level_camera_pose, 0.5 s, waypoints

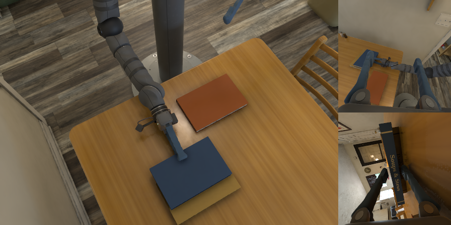R 15 1019 286, 42 18 -89, -7 98 16, 42. L 96 623 606, -71 40 -58, -63 0 78, 124. Camera 1806, -2 91 41, 100 3 0
R504755322542518411493598516042 L524656401429540442437500578124

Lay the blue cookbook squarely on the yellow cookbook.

R500748326542518411493598516042
